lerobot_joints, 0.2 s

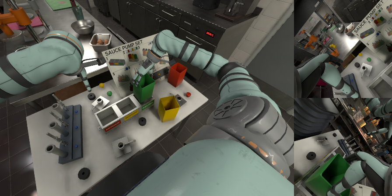R joints 31 67 -22 101 130 -92 -37, 431 -295 224, 12 -1 -99, 0 100 -1, 81, tips 13 -11 103, 18 84 106, 4 82 105. L joints 88 24 -65 97 90 -117 124, 479 -52 319, 0 0 -100, -100 0 0, 81, tips 13 10 103, 18 -89 104, 3 -90 105. Torso joints 334. Base. Head -36 51. Camera 77 -47 656, 47 -37 -80, -59 -81 3
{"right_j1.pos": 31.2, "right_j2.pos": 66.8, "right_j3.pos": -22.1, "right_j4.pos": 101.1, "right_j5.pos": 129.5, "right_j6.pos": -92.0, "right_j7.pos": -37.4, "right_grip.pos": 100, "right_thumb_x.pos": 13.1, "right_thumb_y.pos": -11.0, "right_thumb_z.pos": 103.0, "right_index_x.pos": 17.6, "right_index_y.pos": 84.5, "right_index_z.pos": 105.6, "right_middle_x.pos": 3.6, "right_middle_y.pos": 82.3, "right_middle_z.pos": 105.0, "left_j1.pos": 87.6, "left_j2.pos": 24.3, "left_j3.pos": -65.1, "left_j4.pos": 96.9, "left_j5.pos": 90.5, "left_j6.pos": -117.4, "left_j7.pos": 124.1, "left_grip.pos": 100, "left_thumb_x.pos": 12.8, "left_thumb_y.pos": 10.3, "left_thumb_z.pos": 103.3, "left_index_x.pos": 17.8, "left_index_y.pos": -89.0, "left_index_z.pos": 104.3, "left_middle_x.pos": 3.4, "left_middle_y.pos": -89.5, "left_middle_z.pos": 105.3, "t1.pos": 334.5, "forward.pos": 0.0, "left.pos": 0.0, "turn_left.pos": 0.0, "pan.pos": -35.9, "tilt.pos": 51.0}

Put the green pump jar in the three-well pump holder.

{"right_j1.pos": 31.2, "right_j2.pos": 66.8, "right_j3.pos": -22.1, "right_j4.pos": 101.2, "right_j5.pos": 129.5, "right_j6.pos": -91.9, "right_j7.pos": -37.3, "right_grip.pos": 83, "right_thumb_x.pos": 14.4, "right_thumb_y.pos": 12.0, "right_thumb_z.pos": 107.0, "right_index_x.pos": 17.6, "right_index_y.pos": 72.3, "right_index_z.pos": 108.2, "right_middle_x.pos": 3.5, "right_middle_y.pos": 74.4, "right_middle_z.pos": 105.0, "left_j1.pos": 87.6, "left_j2.pos": 24.4, "left_j3.pos": -65.1, "left_j4.pos": 96.9, "left_j5.pos": 90.4, "left_j6.pos": -117.4, "left_j7.pos": 124.1, "left_grip.pos": 100, "left_thumb_x.pos": 12.8, "left_thumb_y.pos": 10.3, "left_thumb_z.pos": 103.3, "left_index_x.pos": 17.8, "left_index_y.pos": -89.0, "left_index_z.pos": 104.3, "left_middle_x.pos": 3.4, "left_middle_y.pos": -89.5, "left_middle_z.pos": 105.3, "t1.pos": 334.5, "forward.pos": 0.1, "left.pos": -0.1, "turn_left.pos": 0.0, "pan.pos": -35.9, "tilt.pos": 51.0}
